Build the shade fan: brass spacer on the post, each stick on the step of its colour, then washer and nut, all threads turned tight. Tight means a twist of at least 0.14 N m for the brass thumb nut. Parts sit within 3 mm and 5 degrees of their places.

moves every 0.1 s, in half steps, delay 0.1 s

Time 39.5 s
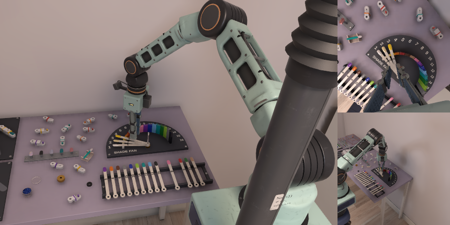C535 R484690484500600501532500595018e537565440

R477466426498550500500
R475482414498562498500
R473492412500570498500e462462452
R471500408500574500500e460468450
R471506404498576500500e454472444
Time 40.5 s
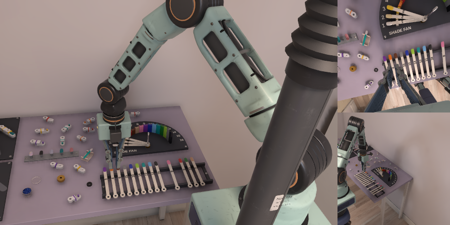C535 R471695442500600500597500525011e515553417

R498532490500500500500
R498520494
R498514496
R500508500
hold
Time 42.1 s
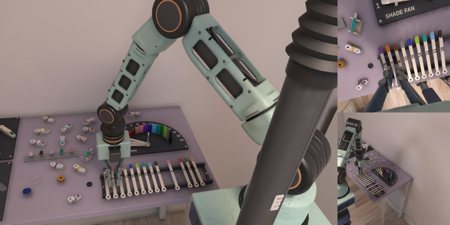C535 R472703434500600500597500525011e510556415

hold
R500500500500500500500
hold
R500498500
R500482502
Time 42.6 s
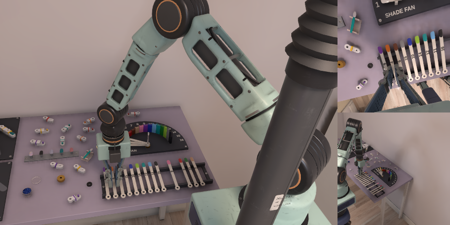C535 R472703434500600500597500525009e510556415

R500462502500498500500
R502440512500492500500
R506428524500486500500
R510436544500476500500
R515452562500466500500
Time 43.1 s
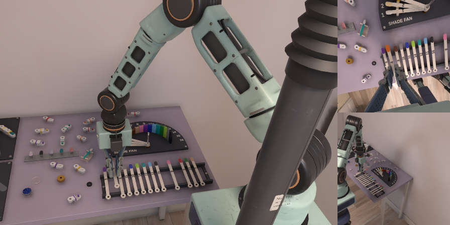C535 R473690438499600500594500533009e519547415

R517472582498454498500
R523486600500444500500
R525496612500440500500
R527498618500436500500
R527502616500444500500
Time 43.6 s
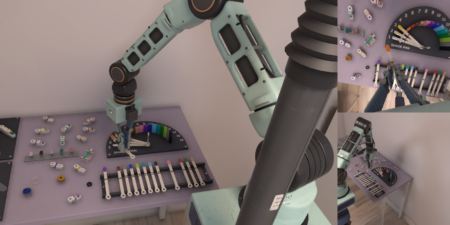C535 R479684463500600500568500573009e532553431

R525502610502456502500
R519502588502472502500
R515504562502488500500
R508506540502496500500
R504508524
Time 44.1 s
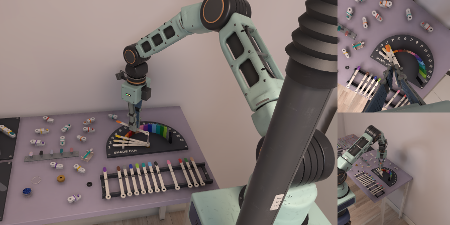C535 R485685487500600499544500590009e537564440

R502508512
R502506508
hold
R500500502
R500500500
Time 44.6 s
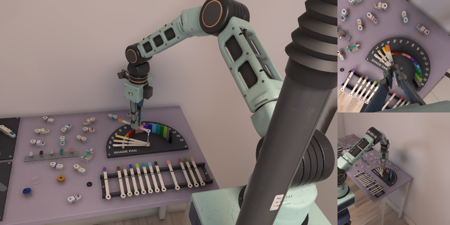C535 R485686490500600500544500590009e537565441

hold
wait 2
R500502500
R500506498
R500512498
R500514500e504510506
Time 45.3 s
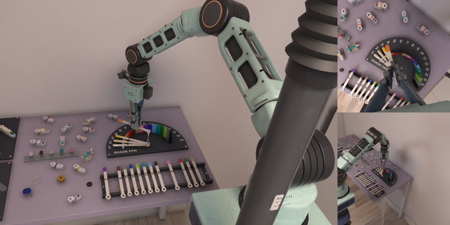C535 R485687490500600500544500590009e537566441

hold
R500504500
hold
hold
R500528500
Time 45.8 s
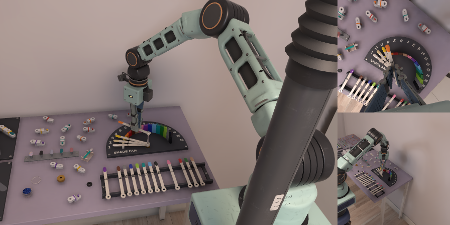C535 R485689490500600500544500590009e538567442

R500556500
R500558500
R500540500
R500520500
hold
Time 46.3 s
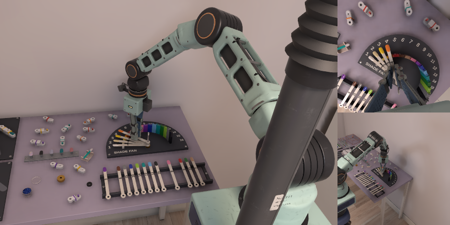C535 R485700490500600500544500590009e536574444

hold
hold
R500500500500500500510
R500500500500500500504
hold
hold
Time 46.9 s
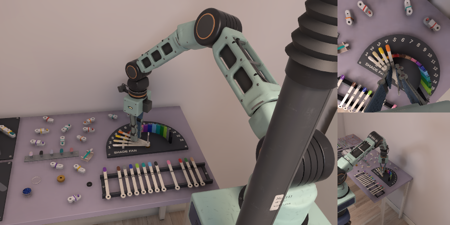C535 R485700490500600500544500590013e535574444

R502484500
R504458498
R512438490500504500500
R526430480500512500500
R548440466500524500500
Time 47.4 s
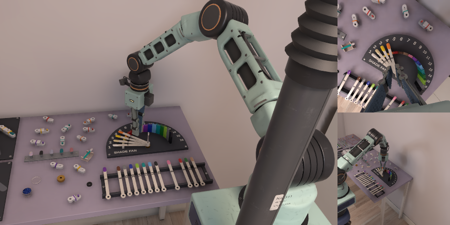C535 R488688488500600500547500588013e539564441

R568458449500538500500
R583478437498552500500
R595492429498564498500
R601502425498568498500
R599508423498564500500
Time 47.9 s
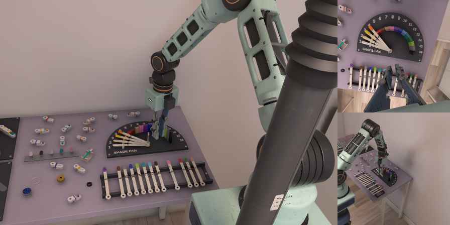C535 R511683470500600501584500554013e547543429

R591522429498554500500
R575542443498540498500
R554556462498524498500
R532558476
R518550486
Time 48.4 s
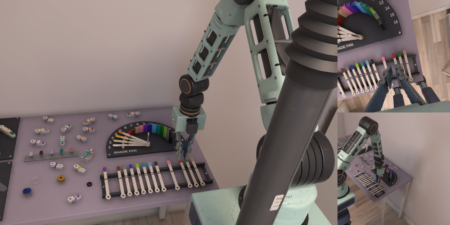C535 R529694457500600500597500525013e548543429

R508536494
R504522498
R502514498
R500508500
hold
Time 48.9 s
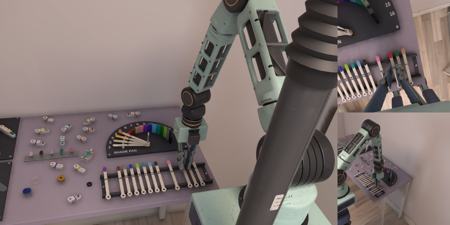C535 R530700456500600500597500525013e546547432

hold
hold
R500506496
R502512490
R504512484
R506508478
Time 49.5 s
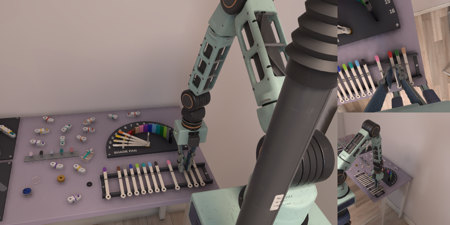C535 R531702454500600500597500525013e545548432

R506506476
R506506480
R504504488
hold
hold
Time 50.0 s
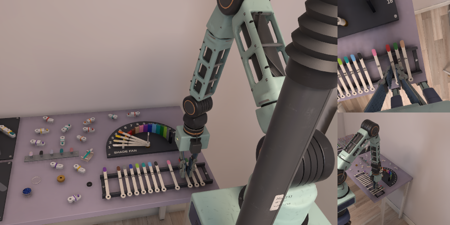C535 R532703450500600500597500525013e543548432

hold
R500500500500500500487
hold
hold
hold
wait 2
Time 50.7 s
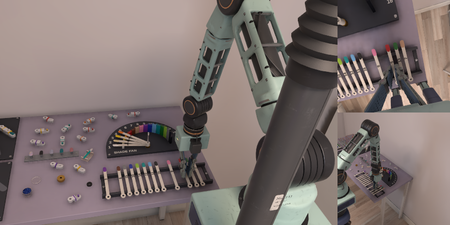C535 R532703450500600500597500525009e543548432

R500496500
R498482500
R496462502
R490440508500494500500
R480428518500488500500
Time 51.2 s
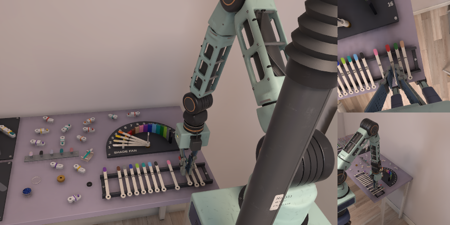C535 R531699450500600500597500525009e545544429

R464436532498480500500e532470480
R448452548498474500500e520494498
R433472567500464500500e502518518
R419490577500456500500
R411500583500452500500
